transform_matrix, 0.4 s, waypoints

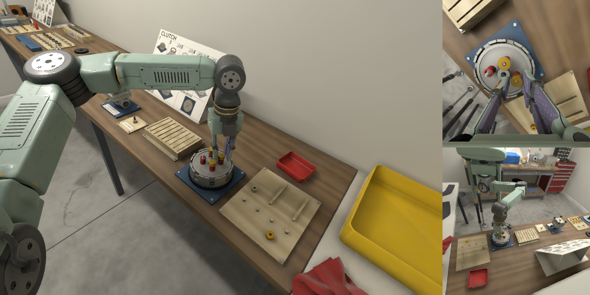R 714 96 103, 0 -1 -100, 92 -40 0, 25. Base. Camera 378 -246 547, 52 54 -66, 76 -64 8
matrix: 0.403 0.915 0.001 0.714 0.915 -0.403 -0.006 0.096 -0.006 0.003 -1.000 0.103; gripper: 0.025
base: 0.000 0.000 0.000

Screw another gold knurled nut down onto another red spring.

matrix: 0.088 0.996 0.001 0.715 0.996 -0.088 -0.007 0.096 -0.007 0.002 -1.000 0.103; gripper: 0.009
